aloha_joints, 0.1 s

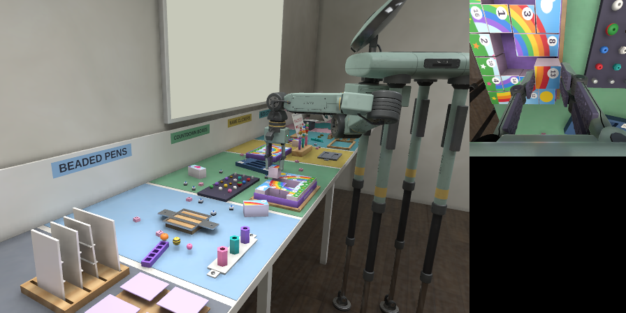R joints -98 108 79 128 69 88 -96, 537 185 105, 0 0 -100, 91 -42 0, 38. Torso joints 618. Base. Camera 614 1395 460, 7 -96 -26, -100 -7 1
[-1.714, 1.879, 1.372, 2.233, 1.210, 1.533, -1.680, 0.32, 0.618, 0.000, 0.000, 0.000]

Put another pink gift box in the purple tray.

[-1.713, 1.871, 1.392, 2.246, 1.228, 1.520, -1.688, 0.30, 0.618, 0.000, 0.000, 0.000]
